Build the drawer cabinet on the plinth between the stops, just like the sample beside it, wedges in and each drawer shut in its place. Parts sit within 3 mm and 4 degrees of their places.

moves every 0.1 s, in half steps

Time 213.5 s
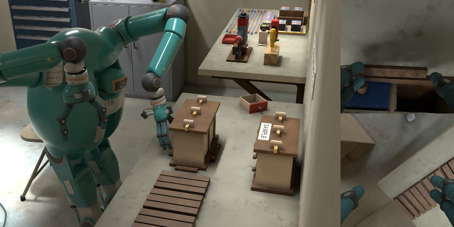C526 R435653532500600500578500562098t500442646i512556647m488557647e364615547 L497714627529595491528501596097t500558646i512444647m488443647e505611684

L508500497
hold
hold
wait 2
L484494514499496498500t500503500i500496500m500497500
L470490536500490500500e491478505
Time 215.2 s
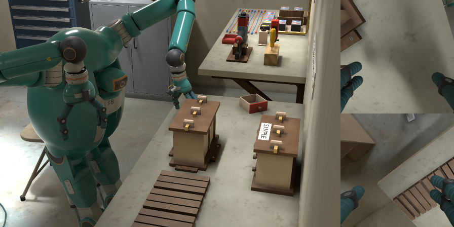C526 R435653532500600500578500562098t500442646i512556647m488557647e364614547 L515708679518598505428510568103t500561646i512440647m488440647e513603734

L621494555492428507500
L622490550492432507500
L622494546492436507500
L625490542493442505500
L626486538493448505500e511524496
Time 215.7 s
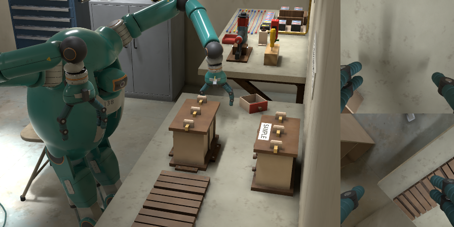C526 R435653532500600500578500562098t500442646i512556647m488557647e364614547 L545706692508600505402507516103t500561646i512440647m488440647e513610746

L625486534495454504500e516526479
L621486529497460503500e520534465
L615484525496464501500e521542458
L601484521496470501500e519544453
L583492519496476501500e519548446
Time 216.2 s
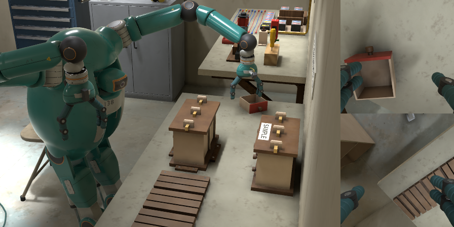C526 R435653532501600500578499562098t500442646i512556647m488557647e364614547 L577702701501600502403502476103t500561646i512440647m488440647e518621737

L572494517497478499500e517550445
L551506512497484499500e512548455
L528524507500492500500e508540469
L514516504e504520486
Le499504498
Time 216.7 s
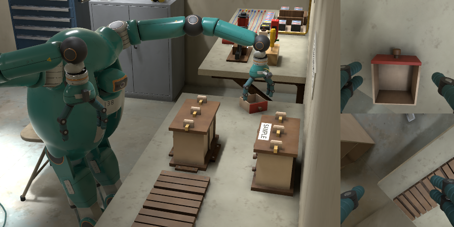C526 R435653532500600500578500562098t500442646i512556647m488557647e364615547 L591705704499600501407500463103t500561646i512440647m488440647e521632726

hold
hold
hold
L500504500
L500518500500498500500
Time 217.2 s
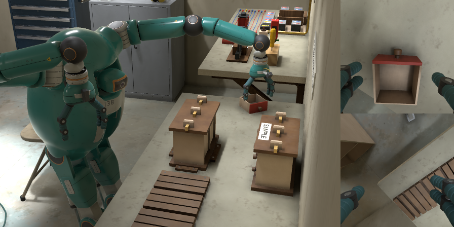C526 R435653532500600500578500562098t500442646i512556647m488557647e364614547 L591705704500600501407500463103t500561646i512440647m488440647e521632727

L501534502
L501540502
L501536502498500501500t500495500i500504500m500503500
L500524500t500487500i500512500m500511500
L500512500i500512500m500511500
